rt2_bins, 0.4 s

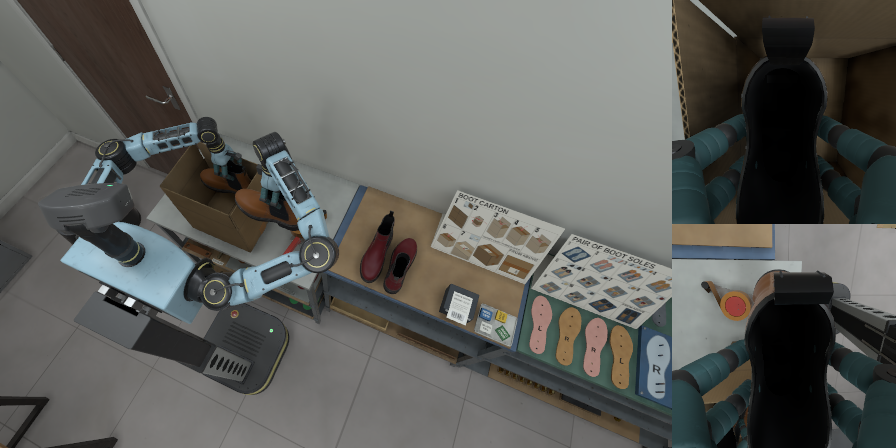R 411 -217 532, -7 2 -100, -100 0 7, 43, tips 18 -29 130, 19 30 130, -19 29 130, -19 -28 130. L 536 85 336, -2 -14 -99, -100 0 2, 42, tips 18 28 130, 19 -31 130, -19 -30 130, -19 26 131. Base. Camera -47 -614 1482, 41 18 -89, 39 -92 0

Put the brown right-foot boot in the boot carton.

0 128 128 128 128 128 128 190 128 128 128 128 128 128 128 128 128 128 128 128 128 128 50 128 128 128 193 128 128 128 128 128 128 128 128 128 128 128 128 128 128 128
